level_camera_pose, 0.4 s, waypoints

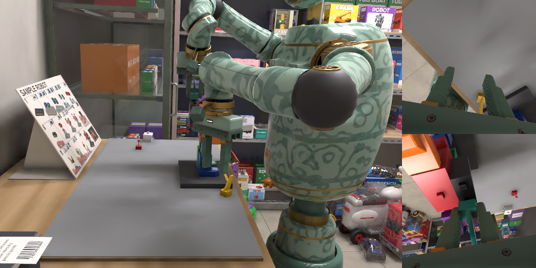R -13 149 1056, -4 91 41, -100 0 -10, 24. L 45 274 775, 0 100 0, -70 1 72, 44. Base. Camera 416, 1 25 97, 100 -5 0
R497537514496591541400500490024 L511568444500600500430501572044 B500500500

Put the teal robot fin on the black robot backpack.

R497539514496591541400500490000
